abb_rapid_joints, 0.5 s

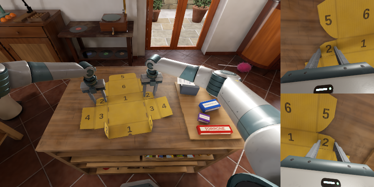R joints 67 26 -79 74 72 -82 46, 694 -159 17, 0 5 -100, 2 -100 -5, 58. L joints 86 26 -115 77 94 -60 52, 685 172 17, 0 -5 -100, 3 -100 5, 58. Torso joints 763. Base. Head -9 49. Camera 136 -12 685, 65 -10 -76, -15 -99 0
T_ROB_R: MoveAbsJ [66.6,25.6,-79.5,73.7,71.5,-82.0,45.7], vmax, fine, tool0;
T_ROB_R: g_MoveTo 58.2;
T_ROB_L: MoveAbsJ [85.5,25.6,-115.3,76.6,94.1,-60.3,52.2], vmax, fine, tool0;
T_ROB_L: g_MoveTo 58.1;
Set_torso [763.0];
Set_base [0.0,0.0,0.0];
Set_head [-8.6,48.7];

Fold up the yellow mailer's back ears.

T_ROB_R: MoveAbsJ [68.8,25.3,-77.7,76.3,73.5,-85.0,47.3], vmax, fine, tool0;
T_ROB_R: g_MoveTo 56.1;
T_ROB_L: MoveAbsJ [88.2,25.9,-113.1,79.1,95.6,-62.9,53.4], vmax, fine, tool0;
T_ROB_L: g_MoveTo 56.0;
Set_head [-8.7,48.7];
